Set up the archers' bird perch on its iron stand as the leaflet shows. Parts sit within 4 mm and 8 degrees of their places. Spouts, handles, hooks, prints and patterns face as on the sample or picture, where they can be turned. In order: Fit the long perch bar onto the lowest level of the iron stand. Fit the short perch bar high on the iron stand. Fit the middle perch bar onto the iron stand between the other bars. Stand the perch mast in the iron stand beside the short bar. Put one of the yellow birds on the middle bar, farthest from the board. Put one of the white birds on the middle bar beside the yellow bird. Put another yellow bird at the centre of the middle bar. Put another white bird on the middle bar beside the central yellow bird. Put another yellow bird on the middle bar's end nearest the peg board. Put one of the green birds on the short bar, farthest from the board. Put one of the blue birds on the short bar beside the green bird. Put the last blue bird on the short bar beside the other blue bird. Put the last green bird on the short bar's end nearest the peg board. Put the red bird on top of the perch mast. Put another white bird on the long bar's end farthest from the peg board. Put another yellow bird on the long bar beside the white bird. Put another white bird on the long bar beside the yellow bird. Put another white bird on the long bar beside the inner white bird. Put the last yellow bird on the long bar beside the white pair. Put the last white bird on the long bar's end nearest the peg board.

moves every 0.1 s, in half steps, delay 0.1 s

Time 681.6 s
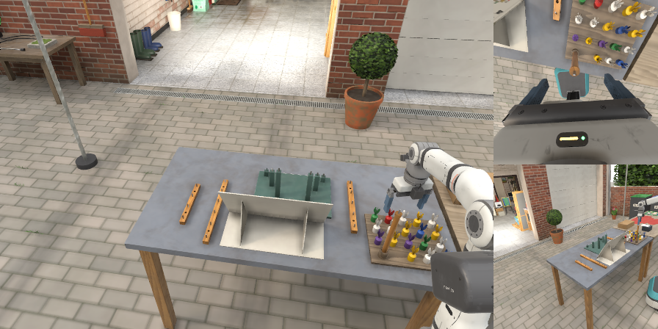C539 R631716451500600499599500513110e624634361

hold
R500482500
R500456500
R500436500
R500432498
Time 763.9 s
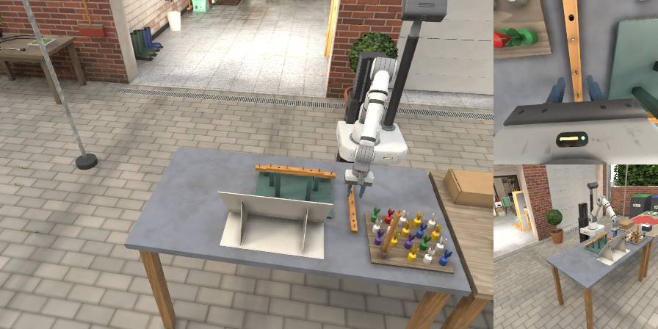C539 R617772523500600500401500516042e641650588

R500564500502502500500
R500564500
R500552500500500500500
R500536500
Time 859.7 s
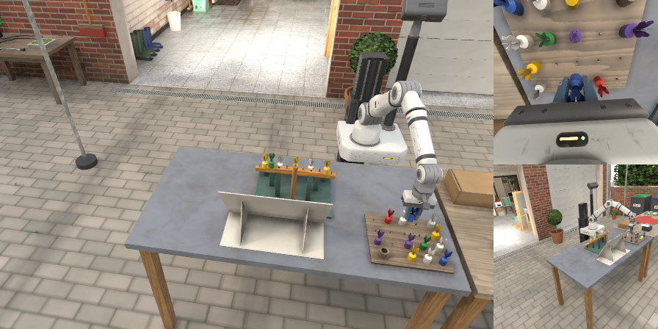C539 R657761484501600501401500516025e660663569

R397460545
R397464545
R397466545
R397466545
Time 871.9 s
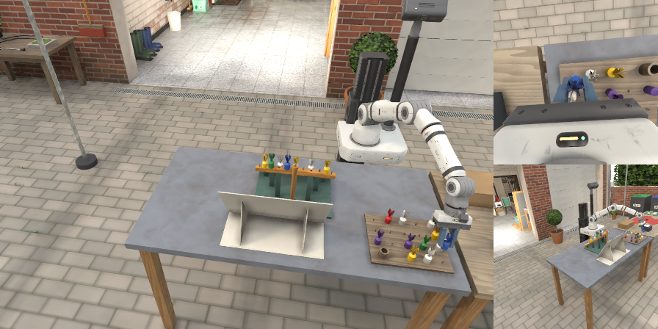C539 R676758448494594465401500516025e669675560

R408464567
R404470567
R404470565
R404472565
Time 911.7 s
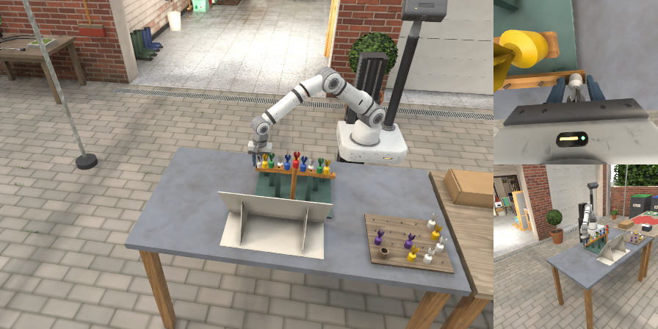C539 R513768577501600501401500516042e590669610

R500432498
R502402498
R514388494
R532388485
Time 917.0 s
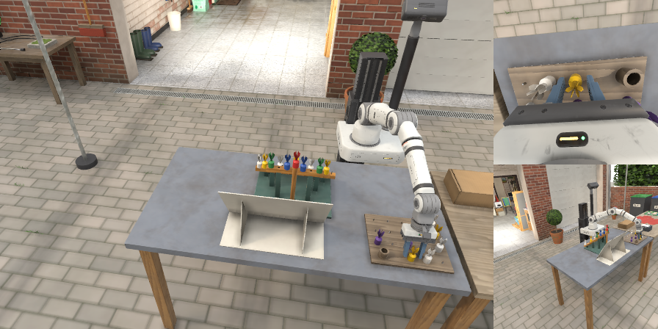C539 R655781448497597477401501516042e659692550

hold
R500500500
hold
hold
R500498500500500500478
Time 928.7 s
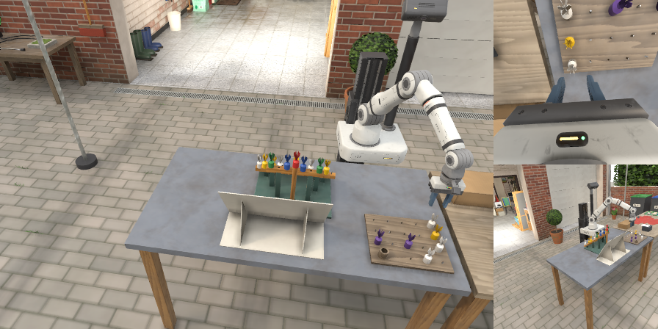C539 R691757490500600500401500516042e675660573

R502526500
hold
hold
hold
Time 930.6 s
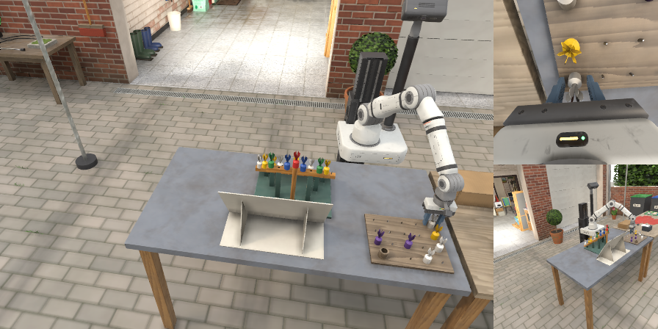C539 R691781490500600501401500516042e676670565

R500500500
hold
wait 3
R502498500
hold
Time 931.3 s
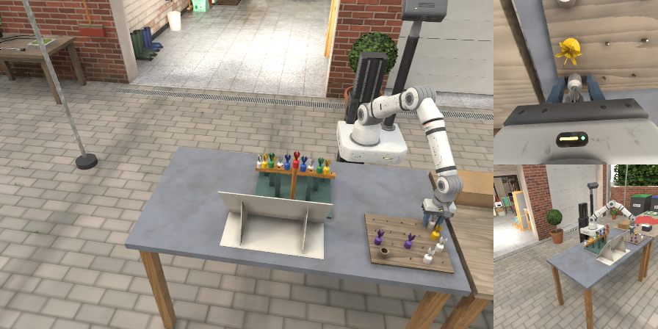C539 R691782490500600501401500516042e677670565

hold
hold
R500500502500500500478
hold
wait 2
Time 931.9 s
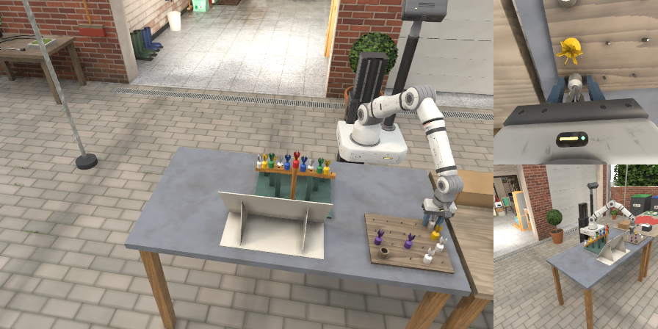C539 R691782490500600501401500516029e677670565

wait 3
R500498500500500500492
hold
R500494500
R500486500
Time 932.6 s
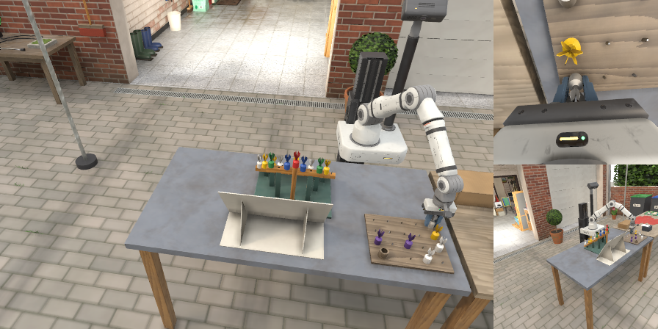C539 R691781490500600501401500516025e677669565

R500466500
R500444500
R494416502
R486398508
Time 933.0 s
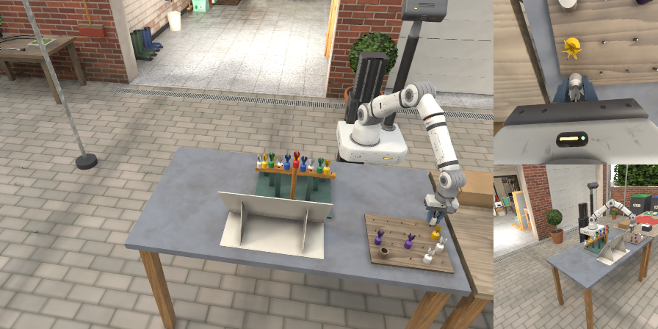C539 R691771490500600501401500516025e676665569

R469394517
R449402528
R429418538
R419432547
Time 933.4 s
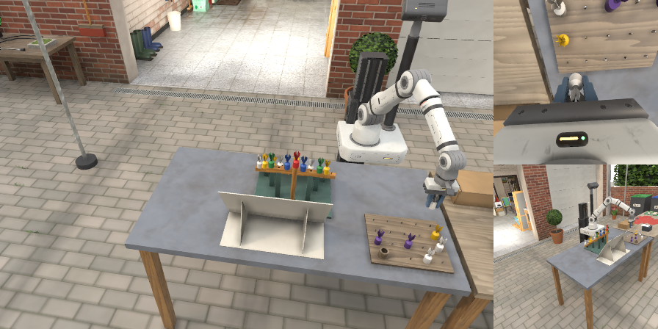C539 R682752495501600500401500515025e670654579

R412446551
R406456551
R402464553
R402470555
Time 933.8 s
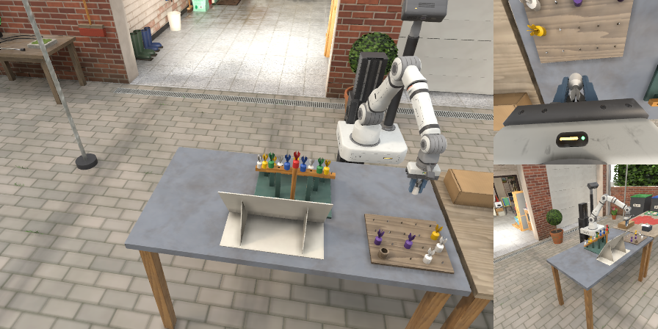C539 R661742507501600500401501516025e662646591

R402476555
R400480555
R398482555
R400484555
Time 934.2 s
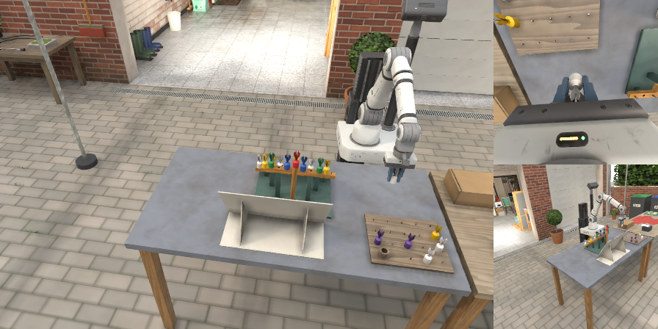C539 R644738516501600501401501515025e656641601

R400484555
R400484555
R398484555
R398484555
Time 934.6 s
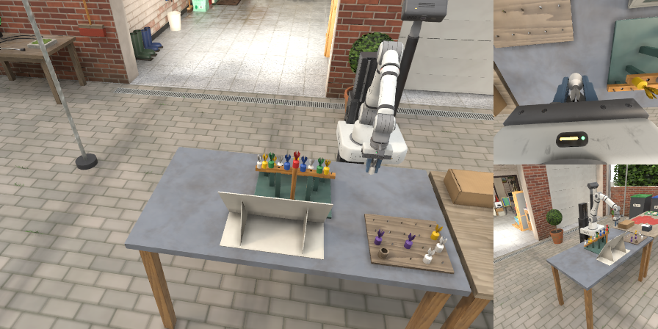C539 R621734529501600500401501516025e650638609

R400484555
R400482555
R400482555
R398484555
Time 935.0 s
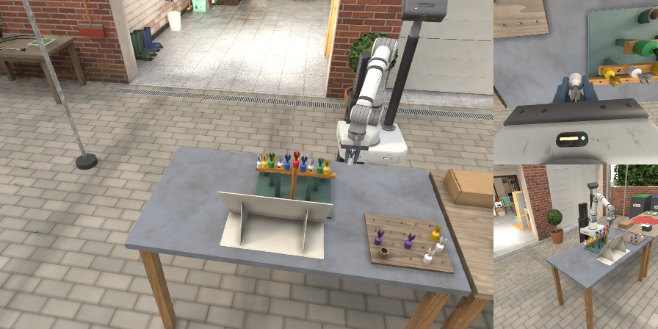C539 R601731540501600500401501515025e646637614

R398486555502502502500
R398486555
R398488553
R398492555
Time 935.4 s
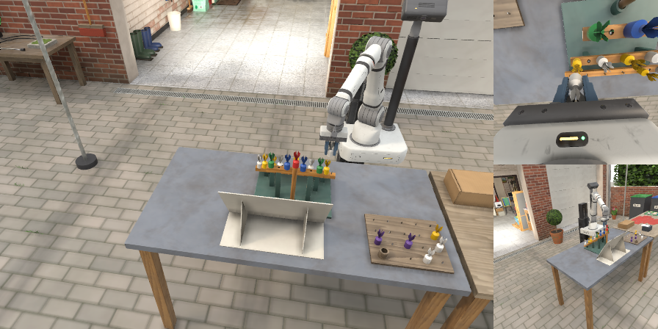C539 R581729552501600501401501516025e640637617

R398496555
R398504555
R400514553
R402528553
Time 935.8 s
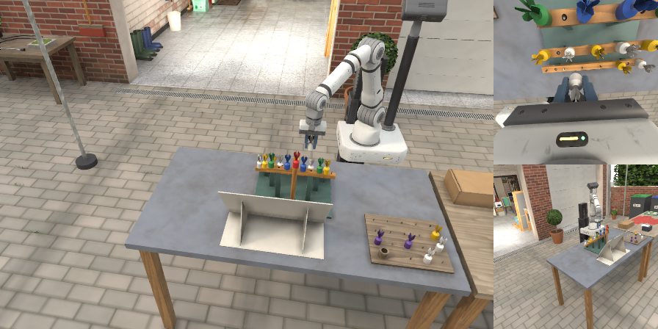C539 R563729562501600501401501516025e631640617

R414550549
R425570540
R451592526
R472600515
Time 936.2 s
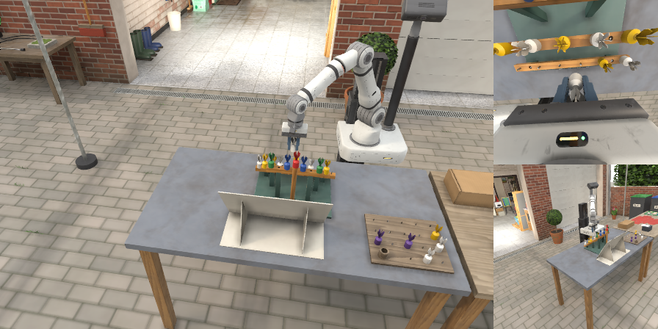C539 R548745570501600501401501516025e620645615

R490592506
R498572502
R500546500
R502524500
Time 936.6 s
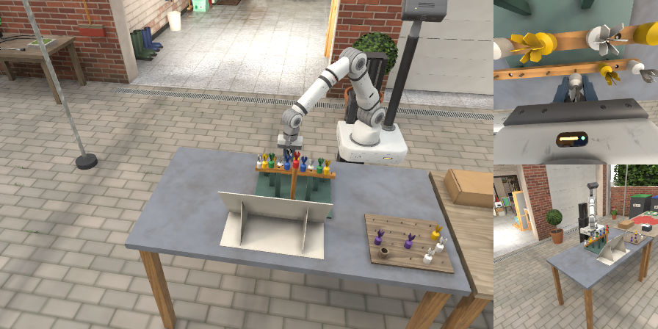C539 R547758571501600501401500516025e614649612

R500508500
hold
hold
R502516500
R502532500
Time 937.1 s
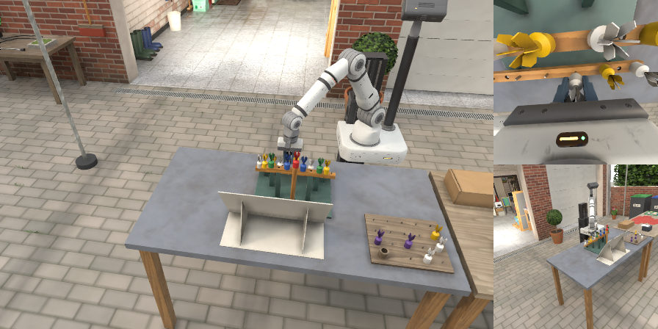C539 R547759571500600501401500516025e613650612

R500538500
R500532500
R500526500498500500500
R500522500
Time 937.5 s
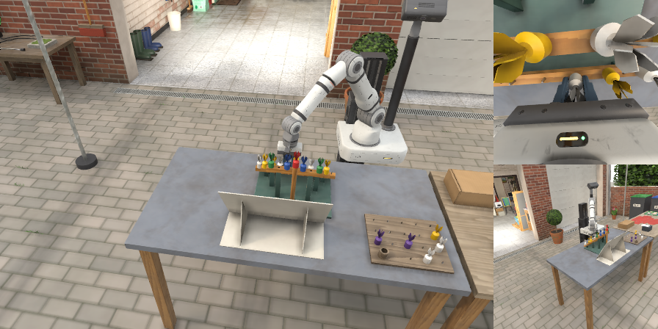C539 R547767571501600501401500516025e611652610

hold
hold
hold
R500500500500500500517
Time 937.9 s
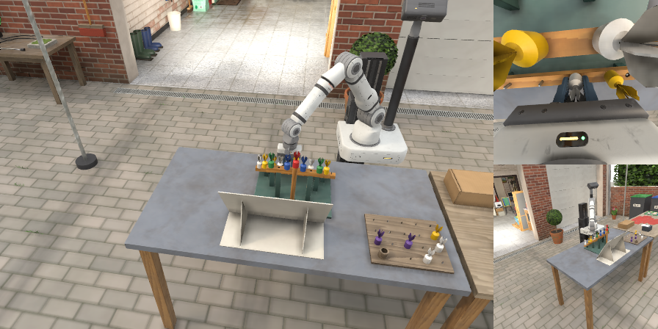C539 R547768571501600500401501516025e610652610

hold
hold
hold
hold
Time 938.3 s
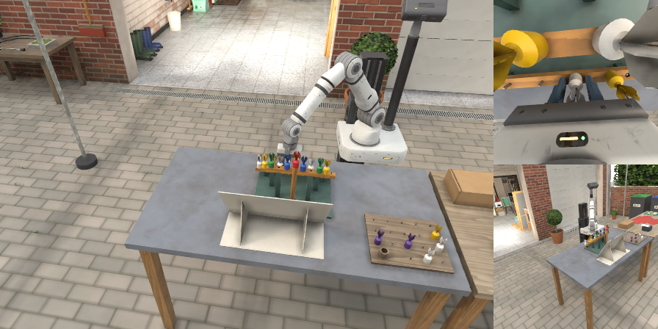C539 R547768571501600500401501516042e610652610

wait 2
R500496500
R500492500
R500472500
R500450500
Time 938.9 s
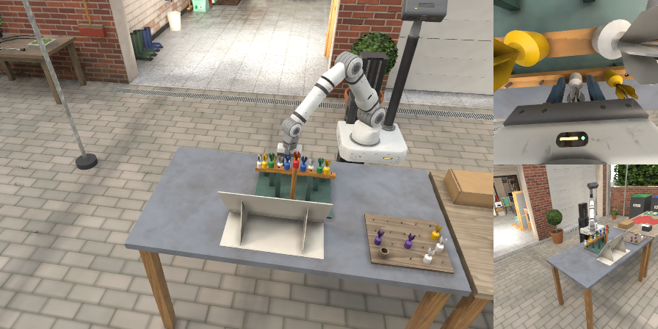C539 R547765571501600500401501516042e611652610

R502418498
R508396496
R521388483498500500500
R539394471496500500500
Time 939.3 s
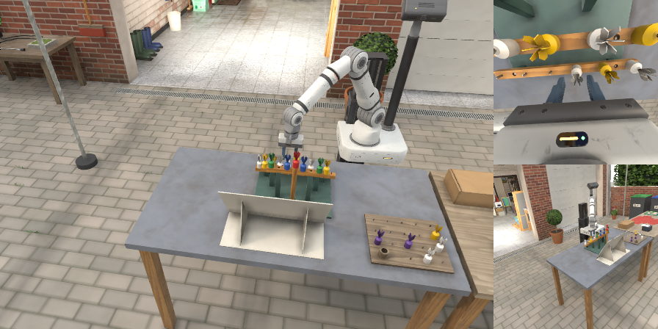C539 R550745569500600499401500516042e619646614

R559414454494500500500
R576434444494500500500
R588456435494500500500
R594472431494500500500
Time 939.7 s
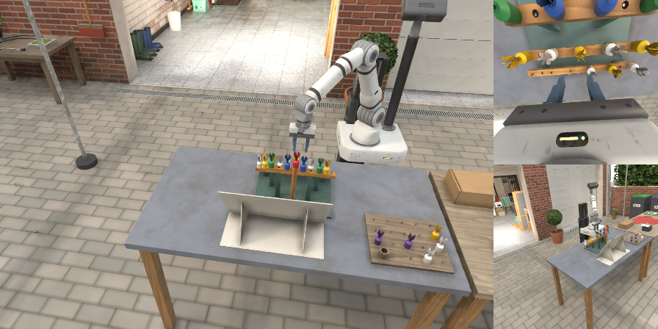C539 R563733559500600496401500516042e630640616

R596488427494500500500
R596498425492500500500
R592506421492500500500
R590510421492500500500
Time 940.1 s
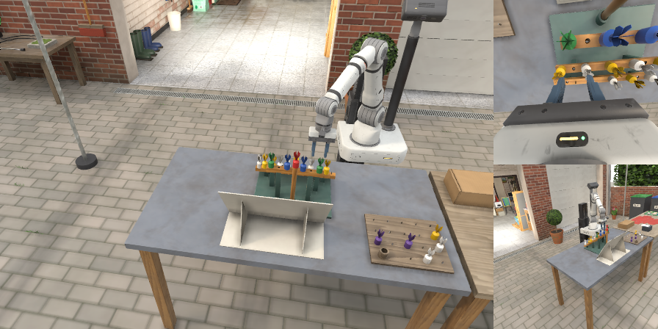C539 R583732542498600491401500517042e638638615

R585514417494498500500
R585516415494498500500
R583518413492500500500
R581518413492500500500
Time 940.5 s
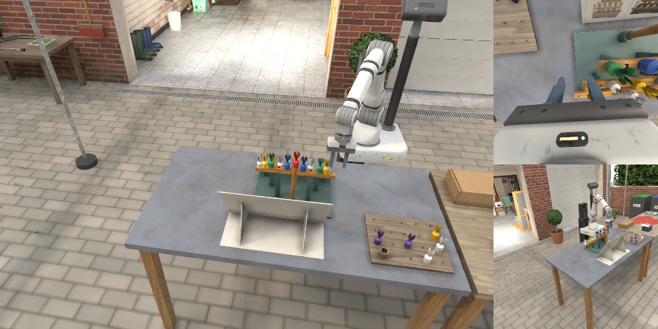C539 R598735527498599487401500516042e642640609

R581518413492500500500
R581518411492500500500
R581520411494500500500
R579520411494500500500
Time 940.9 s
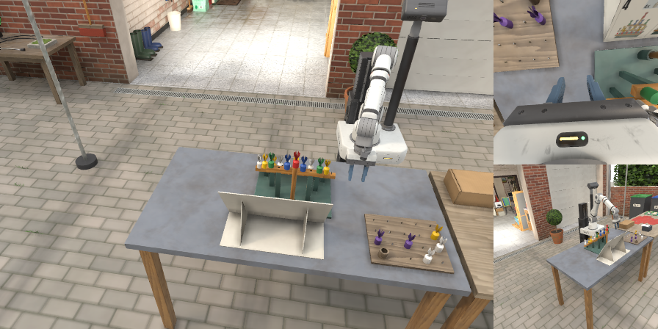C539 R614739509497599483401500516042e646643599

R577520411492500500500
R579520411492500500500
R579520411492498500500
R579522411494498500500
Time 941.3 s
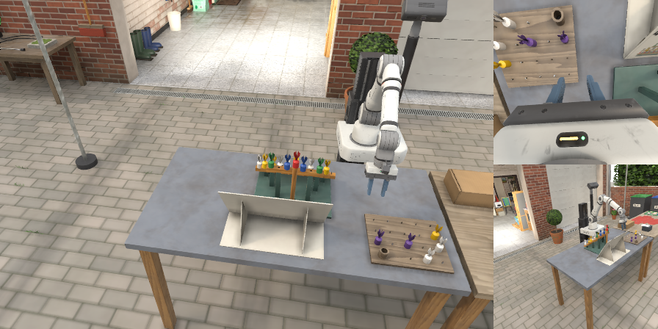C539 R632744489496598478401500516042e650649587

R577520411
R577520413
R577522411
R577524413
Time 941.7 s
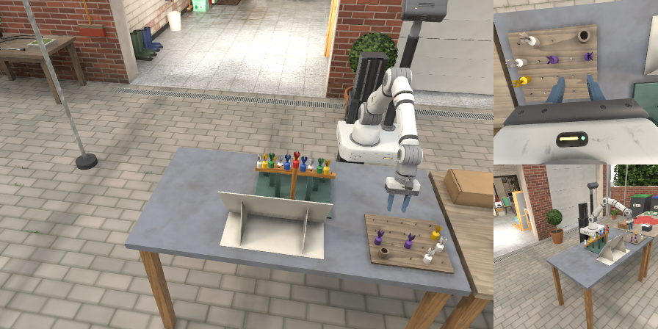C539 R645748473496597478401500516042e656659574

R579522411
R577522411
R577524411
R573526418
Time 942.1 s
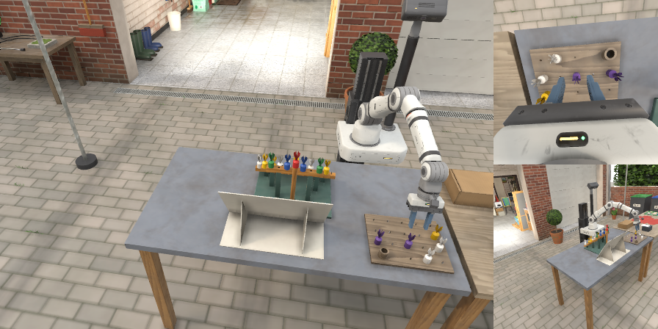C539 R661753455496597478401500516042e662675560

R558532436
R537536459
R515532479
R506520492
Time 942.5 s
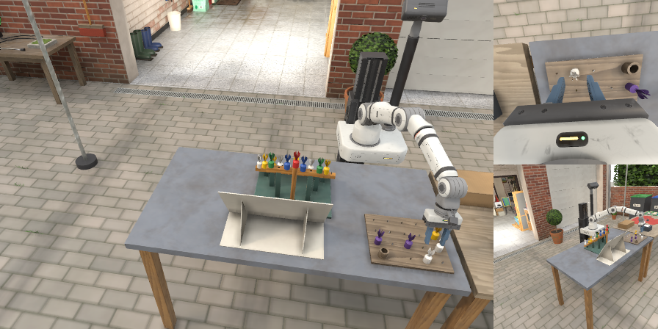C539 R669760446496597478401500516042e667689551

R500508498
hold
hold
R500528500
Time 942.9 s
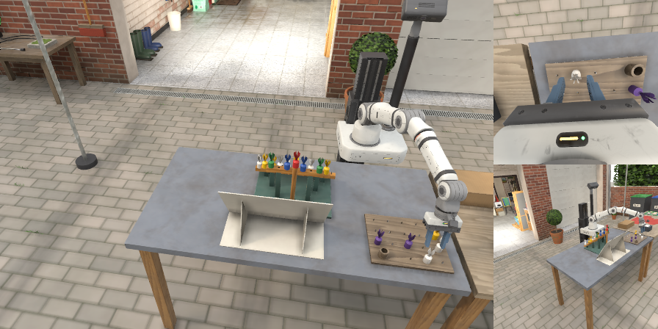C539 R669761445496597477401500515042e667690551

R500558500
R500584500
R500586500
R500572500
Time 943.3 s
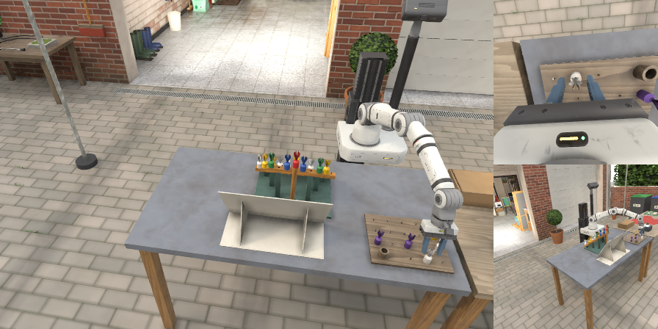C539 R669775445496597477401500515042e667694549

R500552500
R500524500498500500500
hold
hold
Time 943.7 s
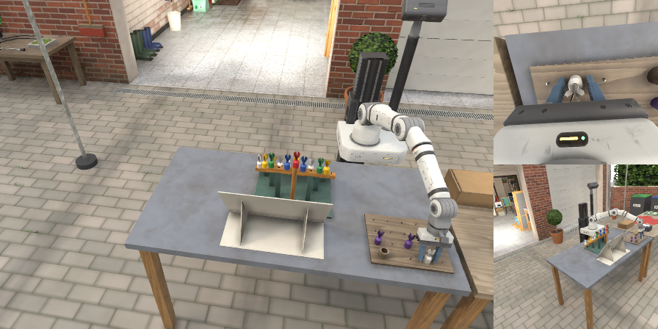C539 R669781445496597477401500515042e667697548

R500500502500500500478
hold
hold
R500498500
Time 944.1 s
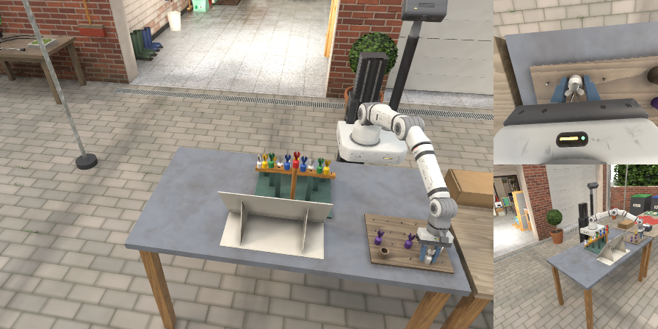C539 R669782446496597477401500515026e667696548

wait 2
R500500500500500500492
hold
R500498500
R500494500
R500486500
